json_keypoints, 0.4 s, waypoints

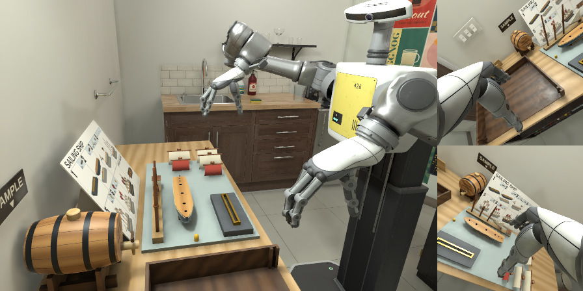R 569 -13 330, 0 0 -100, 100 0 0, 104, tips 9 -10 133, 25 112 135, 7 113 135, -11 113 131. L 475 480 259, 0 0 -100, -100 0 0, 104, tips 9 10 133, 25 -112 135, 6 -113 135, -11 -113 131. Base. Camera 737 881 536, -16 -93 -34, -99 16 2
{"right": {"points": [569.7, -12.8, 450.3, 507.5, -13.1, 330.4, 631.2, -13.2, 330.1], "thumb": [8.8, -9.9, 133.1], "index": [24.9, 112.2, 134.9], "middle": [6.5, 112.7, 135.4], "ring": [-11.4, 113.1, 131.4]}, "left": {"points": [475.7, 480.6, 379.1, 413.6, 480.2, 259.2, 537.3, 480.2, 258.9], "thumb": [8.8, 9.9, 133.1], "index": [24.9, -112.5, 134.8], "middle": [6.5, -112.5, 135.3], "ring": [-11.4, -113.3, 131.3]}, "base": [0.0, 0.0, 0.000]}

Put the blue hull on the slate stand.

{"right": {"points": [569.6, -13.9, 450.2, 507.5, -13.9, 330.3, 631.2, -14.0, 330.1]}, "left": {"points": [475.7, 479.9, 379.2, 413.7, 479.8, 259.2, 537.4, 479.8, 259.1]}, "base": [8.3, 43.1, -0.009]}
